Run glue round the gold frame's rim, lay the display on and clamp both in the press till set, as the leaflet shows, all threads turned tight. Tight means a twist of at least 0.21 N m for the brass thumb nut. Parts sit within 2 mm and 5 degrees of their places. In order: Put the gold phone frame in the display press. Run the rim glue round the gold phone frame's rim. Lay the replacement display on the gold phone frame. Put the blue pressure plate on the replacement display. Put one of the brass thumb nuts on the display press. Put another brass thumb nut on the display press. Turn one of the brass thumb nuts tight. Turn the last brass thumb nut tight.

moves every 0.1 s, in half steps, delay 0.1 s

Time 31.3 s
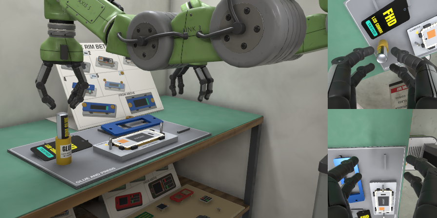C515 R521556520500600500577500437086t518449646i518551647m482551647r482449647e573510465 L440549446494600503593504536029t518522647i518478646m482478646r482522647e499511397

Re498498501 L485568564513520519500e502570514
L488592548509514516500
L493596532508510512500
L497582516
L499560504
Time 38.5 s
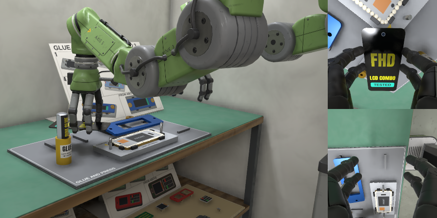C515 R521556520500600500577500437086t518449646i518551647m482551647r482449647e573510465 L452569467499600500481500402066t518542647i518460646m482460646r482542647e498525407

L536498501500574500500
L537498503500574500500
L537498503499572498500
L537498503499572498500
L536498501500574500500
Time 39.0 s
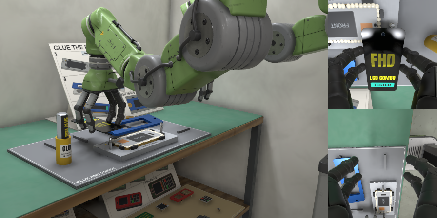C515 R521556520500600500577500437086t518449646i518551647m482551647r482449647e573510465 L461568468500600500425500434066t518542647i518460646m482460646r482542647e502528406

L536500501500574500500
L537498503500574500500e515500493
Re500498500 L537498503500574500500e516492493
L537498503500574500500
L538500500500572500500
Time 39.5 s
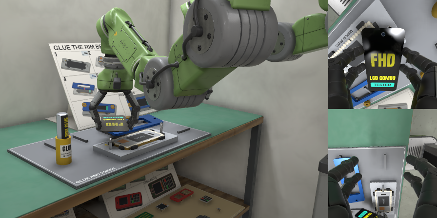C515 R521556520500600500577500437086t518449646i518551647m482551647r482449647e573510465 L469568469500600501401500488066t518542647i518460646m482460646r482542647e506528405

L538500500500574500500
L537500503500574500500
L535506503500572500500
L532514502500566500500
L523528501500546500500
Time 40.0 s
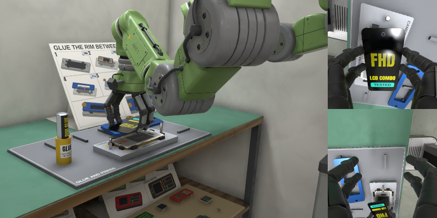C515 R521556520500600500577500437086t518449646i518551647m482551647r482449647e573510465 L478569470500600500414500550066t518542647i518460646m482460646r482542647e509531403

L513538500500524500500
L504530499
L501510497502502499500
hold
L501498497
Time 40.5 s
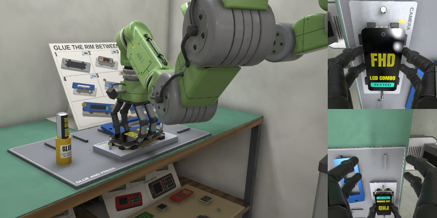C515 R521556520500600500577500437086t518449646i518551647m482551647r482449647e573510465 L480575470500600501423500564066t518542647i518460646m482460646r482542647e511535402

hold
L502502499
L504506501
L504510501
L502512499
L501508497502500499500
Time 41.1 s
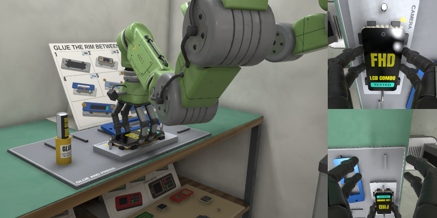C515 R521556520500600500577500437086t518449646i518551647m482551647r482449647e573510465 L481577470500600501423500564066t518542647i518460646m482460646r482542647e511535402

hold
hold
hold
R480506496501500502500 Lt500495500i500506500m500507500r500493500
R456514493501500504500e479528513 Lt500499500i500500501m500500501r500499500e500498500
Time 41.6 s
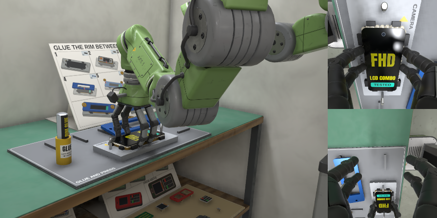C515 R521556520500600500577500437086t518449646i518551647m482551647r482449647e573510465 L481578470500600501423499564066t518542647i518460646m482460646r482543647e511536402

R427524490504498505500e466536518 L499500498t500501500i500499500m500499500r500501500e500496500
R408532488506498506500e477520512 L499496498t500502500i500499500m500499500r500502500e499500503
R397536487507500508500 L497480499500496500500t500502500i500498499m500498499r500502500
R394536486505500509500 L492462501500488500500t500498500i500502500m500502500r500498500
R393534487506500511500 L473462507500462500500t500494499i500508499m500508499r500492499
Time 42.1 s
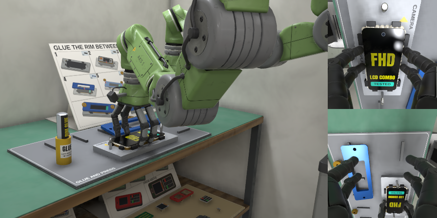C515 R502563518497600503578505437086t518449646i518551647m482551647r482449647e564515469 L481576470500600501423499563071t518544647i518458647m482458647r482545647e511535402

R399534487506500511500 L451474512499434498500t500490499i500514499m500514499r500486499
R416528487505500509500 L437488514499416498500t500499500i500501500m500501500r500499500
R440520490504498507500 L433496515500412500500t500496501i500502501m500502501r500498501
R468510493 L433502515500410500500t500492501i500505501m500505501r500495501
R491502497501500504500 L433502515500410500500t500488500i500512500m500512500r500488500
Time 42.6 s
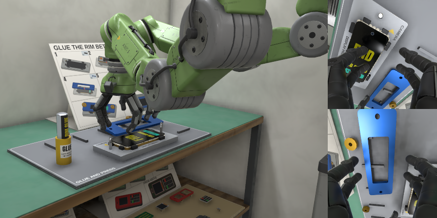C515 R479571515491599507577511438086t518449646i518551647m482551647r482449647e551518473 L468571473501600501401501512058t518538646i518464646m482465646r482538647e505529408

L435502515500410500500t500488500i500512500m500512500r500488500
L436500517501410502500i500505500m500506500r500488500
L434500517501410502500t500495500i500505500m500505500r500494500
L432502518501410502500t500498500i500501500m500501500r500498500
L433504515501410502500t500495498i500507498m500507498r500495498
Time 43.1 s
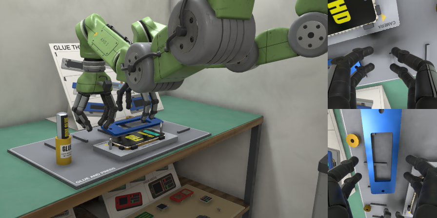C515 R478571515490599507577513438086t518449646i518551647m482551647r482449647e551518473 L449572478501600500428501431030t518523647i518477647m482478647r482522647e493520417

L433502515501410502500t500498500i500502500m500502500r500498500
L435500515501410502500t500498499i500504499m500504499r500495499
L440500515501414502500t500495499i500507498m500507498r500492498
L451500512501432502500t500500501i500500501m500499500r500501500
L465500509501450502500t500501501i500498501m500497501r500503501
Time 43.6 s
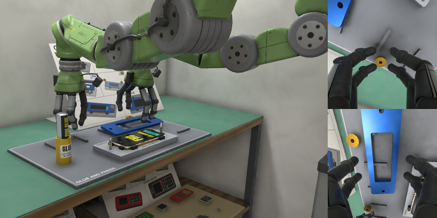C515 R477571515490599507577513438086t518449646i518551647m482551647r482449647e551518473 L434573482501600500491500400021t518519646i518482645m482483646r482517646e484512423

L483498506501474502500
hold
L501498497503500501500
hold
hold
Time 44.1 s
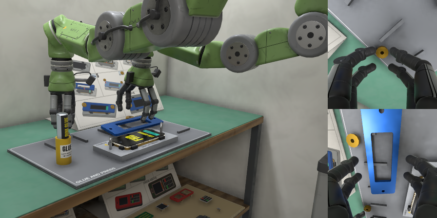C515 R478571515490599507577512438086t518449646i518551647m482551647r482449647e551518473 L429574483500600500514500401023t518520647i518480646m482480647r482520647e480509425

R494508494 L502498499500484500500
R487520487 L502498499500468500500
R487532487 L502498499500452500500
R489538491t500506500i500497500m500497500r500503500 L501498497500442500500
R494534496t500511500i500492500m500492500r500508500 L501498497500438500500
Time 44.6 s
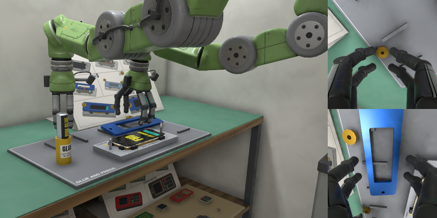C515 R475576513490599507577512438086t518449646i518551647m482551647r482449647e549520472 L429573484500600500538500408023t518520647i518480646m482480647r482520647e480508425

R499524498t500512500i500488500m500488500r500512500 L501498497500436500500
Rt500499500i500498500m500498500r500502500 L503498497500436500500
Rt500501500i500495500m500495500r500505500 L502498499500436500500
Rt500505500i500490500m500490500r500509500 L502498499500436500500
Rt500508499i500488499m500488499r500512499 L502498499500436500500
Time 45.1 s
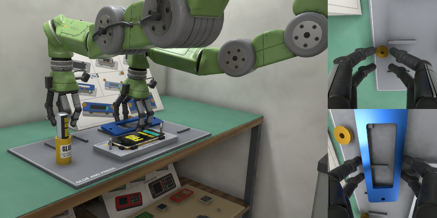C515 R475580513490599507577512438073t518456647i518544647m482545647r482456647e549521472 L429573484500600500578500438023t518520647i518480646m482480647r482520647e480506425

L501498497501438502500
L501498497501438502500
L501498497500436500500
Rt500506500 L502502499500438500500
R500500500 L502516499500450500500
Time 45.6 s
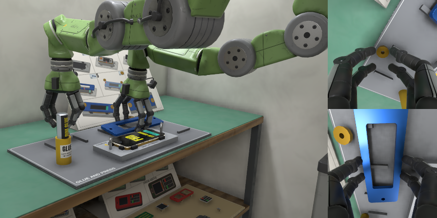C515 R475580513490599507577512438070t518457646i518543646m482543647r482457647e549521472 L429573483500600500599500490023t518520647i518480646m482480647r482520647e480503425

L502534499500464500500
L501540497
L502534499503494501500t500497500i500502500m500503500r500497500
L501520497t500495500i500505500m500505500r500495500
L501508497500500500500t500495500r500495500
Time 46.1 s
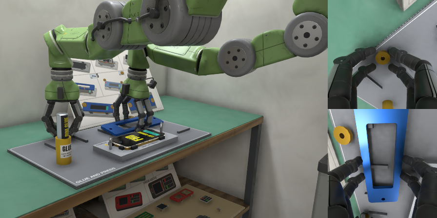C515 R474581513490599507577512438070t518458647i518543646m482543647r482458647e549521472 L429581484500600500598500518021t518518647i518481646m482481647r482519647e479505426

Lt500495500i500505500m500505500r500495500
L502498499t500495500i500505500m500505500r500495500
Lt500498500i500502500m500502500r500498500
Lt500496498i500506498m500506498r500494498
Lt500494498i500508497m500508497r500492497
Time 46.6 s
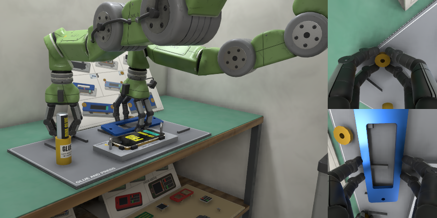C515 R474580513490599507577512438070t518458647i518543646m482543647r482458647e549521472 L429582484500600500598500517009t518512647i518487646m482487647r482513647e479504426

Lt500496499i500506498m500506498r500494498
Lt500497499m500505498r500495498
Lt500497499i500505498m500505498r500495498
Lt500496498r500494498
hold
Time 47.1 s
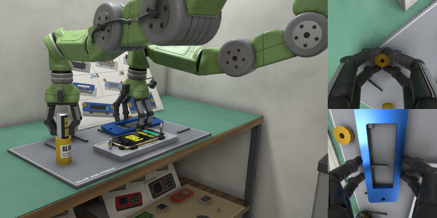C515 R474580513490599507577512438070t518458647i518543646m482543647r482458647e549521472 L429582484500600500598500517001t518509646i518491645m482492645r482509645e479504426

Lt500497499
hold
R502492493 L501486497i500504499m500504499r500496499
R501476485500500500500 L501468496
R502462461497500497500 L498442492m500503499
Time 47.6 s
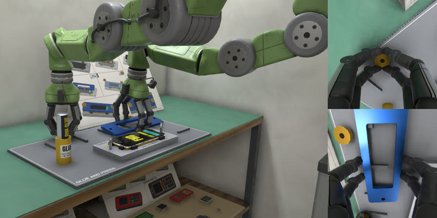C515 R475580513490599507577512438070t518457647i518543646m482543647r482457647e549521472 L429581484500600500598500517000t519508645i518492645m482492645r482508645e479504426

R504458429496500493500 L496416489t500499500i500503499r500497499
R506462403494500489500 L496400487i500502499m500502499r500498499
R507462393492500490500 L496394487t499500500i500501500m500501500r500499500e495470497
R505464393492500488500e497492484 L496408489e492474501
R504466396492498488500 L496428493i500501500m500500501r500499500
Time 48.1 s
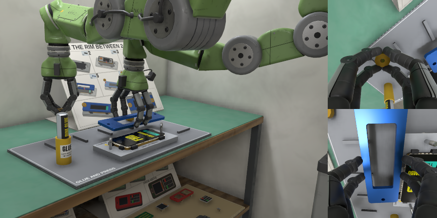C515 R476570492496600503578505437070t518457647i518543646m482543647r482457647e551518465 L427558481499600501598500517001t519509646i518491646m482492646r482509646e480497424

R503480413492498490500e491480478 L497454497t500501500i500501500r500499500e491480505
R504502440496500493500 L499478498i500500501r500500499
R504514467496500495500
R503510484 Lm500500499r500501500
Li500500499
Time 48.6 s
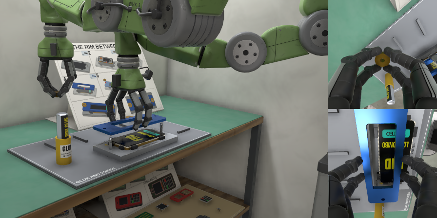C515 R477569476503600499578497438070t518457647i518543646m482543647r482457647e550516461 L426551481500600500598500517003t519510646i518491647m482491646r482509646e479495424

Lm500499500
hold
Lt500499500m500501500r500499500
Li500502499r500497499
L506496498m500502499
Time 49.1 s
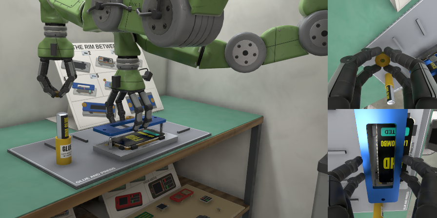C515 R476569476503600498578496438070t518457647i518543646m482543647r482457647e550516461 L426551481500600500598500517003t519509646i518491646m482491646r482510646e479495424

Li500502500
Li500501500m500501500r500499500
hold
Li500500499m500500501
R506498498 Li500499500
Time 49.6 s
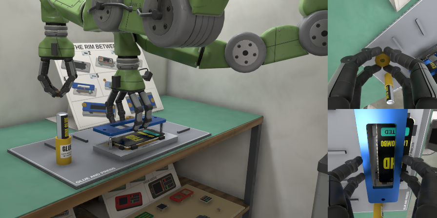C515 R476569476503600498578497438070t518457647i518543646m482543647r482457647e550516461 L427550481500600500598500517002t519509646i518491646m482491646r482509646e479495424

R515498489502502499500 Lr500500499
R525498479 Lm500500499
R526500477 L503498497t500501500
R521502481502500499500
R513506487
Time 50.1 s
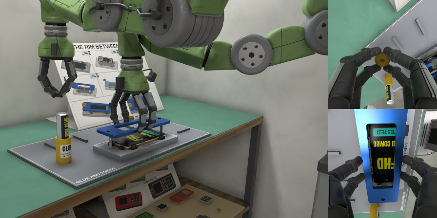C515 R480570473503600499578497437070t518457647i518543646m482543647r482457647e554518459 L427550481500600500598500517003t519509646i518490646m482491646r482510646e479495424

R505510496 Lt500499500i500502500m500501500r500498500
R502508499 Lt500497499i500504499m500504499r500496499
Li500505499r500495499
Li500503499m500503499r500497499
Lt499499499i500502499m500501499r500498499
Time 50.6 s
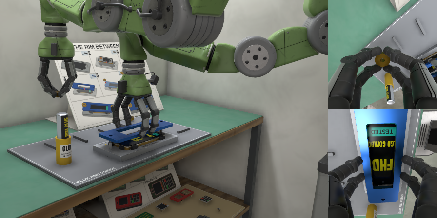C515 R481571472504600500578497437070t518457647i518543646m482543647r482457647e555519459 L427551481500600500598500517001t519509646i518492646m482492646r482509646e479495424

Lt499500500m500501500r500499500
Li500501500m500501500
R502502499 Li500500499m500500501r500499500
R502508499 Li500499500r500500499
R502512499 L502498499
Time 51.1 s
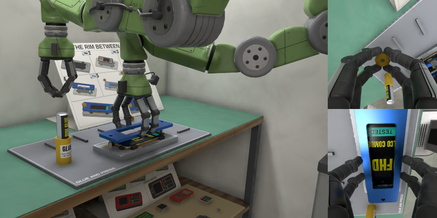C515 R481572472504600500578497437070t518457647i518543646m482543647r482457647e555519459 L427550480500600500598500517002t518509646i518491646m482491646r482509646e479495424

R502512499 Lm500500499
R502508499
Lr500500501
hold
Li500501500r500499500
